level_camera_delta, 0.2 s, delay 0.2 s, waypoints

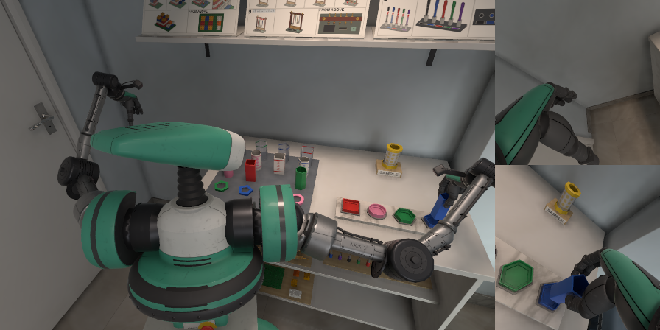R 618 659 664, 1 100 0, 32 0 95, 30, tips 16 24 124, 24 68 125, 6 70 125, -10 43 56, -22 42 51. L -491 497 1043, 0 100 0, 1 0 -100, 96, tips 15 12 123, 21 -106 124, 4 -106 125, -13 -107 122, -28 -104 102. Base. Camera 784, -3 59 81, 100 5 0

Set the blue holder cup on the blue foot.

R498504498500500500486t500513497i499495499m499491497r500500500l501500500 L499501500500500500500 B500500500
